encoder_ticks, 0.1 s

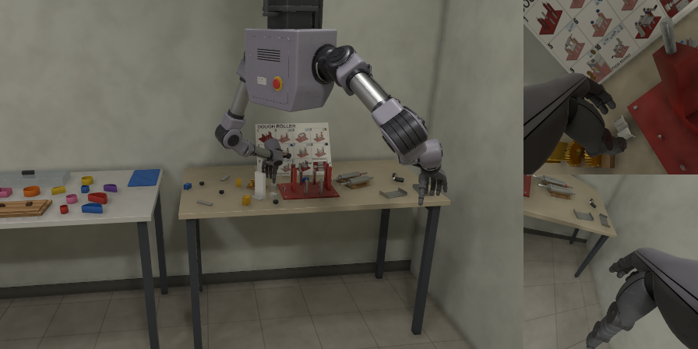R joints -45 62 126 27 -33 25, 320 -385 232, 0 0 -100, 94 34 0, 96, tips 15 -12 123, 26 105 124, 5 106 125, -16 106 122, -40 102 103. L joints -21 16 86 -23 -51 78, 304 461 53, 0 0 -100, -54 -84 0, 50, tips 15 -14 125, 23 -79 125, 5 -79 125, -14 -80 122, -35 -80 109. Torso joints 683. Base. Camera -983 -1166 822, 56 75 -34, 80 -60 0
1535,2752,3480,2351,1678,2327,96,15,-12,123,26,105,124,5,106,125,-16,106,122,-40,102,103,1810,2234,3031,1781,1472,2937,50,15,-14,125,23,-79,125,5,-79,125,-14,-80,122,-35,-80,109,683,0,0,2048

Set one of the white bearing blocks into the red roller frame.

1536,2751,3481,2352,1677,2327,96,15,-12,123,26,105,124,5,106,125,-16,106,122,-40,102,103,1827,2223,2980,1761,1505,2952,50,15,-14,125,23,-79,125,5,-79,126,-14,-79,122,-35,-80,109,683,0,0,2048
